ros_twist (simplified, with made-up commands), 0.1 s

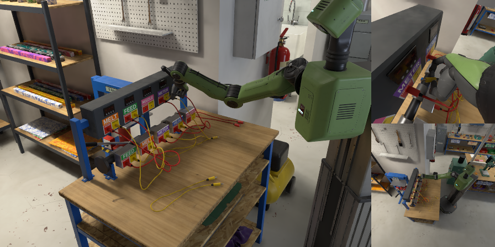R 532 -573 220, 40 -10 -91, -61 -77 -19, 0, tips 15 36 106, 27 54 107, 7 45 62, -10 44 55. Base. Camera 633 880 855, -9 -88 -47, -99 13 -3

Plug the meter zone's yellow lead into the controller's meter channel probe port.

twist: {linear: {x: -0.037, y: 0.090, z: 0.038}, angular: {x: -0.44, y: 0.03, z: 0.68}}
gripper: {position: 0.000}
thumb: {thumb_x: 0.011, thumb_y: 0.011, thumb_z: -0.009}
index: {index_x: 0.000, index_y: 0.000, index_z: 0.000}
middle: {middle_x: 0.000, middle_y: 0.000, middle_z: 0.000}
ring: {ring_x: 0.000, ring_y: -0.010, ring_z: -0.001}
cmd_vel: {linear: {x: 0.000, y: 0.000}, angular: {z: 0.00}}
